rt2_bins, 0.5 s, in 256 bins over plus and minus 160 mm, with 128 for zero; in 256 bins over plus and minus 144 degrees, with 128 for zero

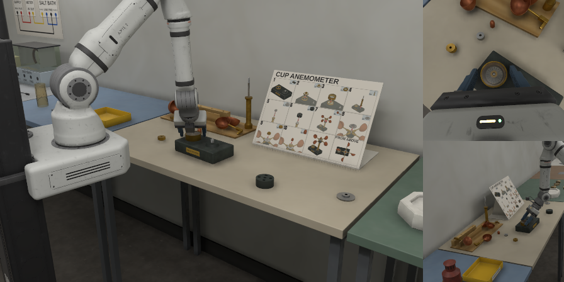R 508 56 68, 44 48 -76, 74 -68 0, 73. Base. Camera -394 -1187 594, 58 74 -34, 78 -63 -2

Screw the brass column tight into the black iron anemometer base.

0 129 124 154 126 121 139 86 128 128 128
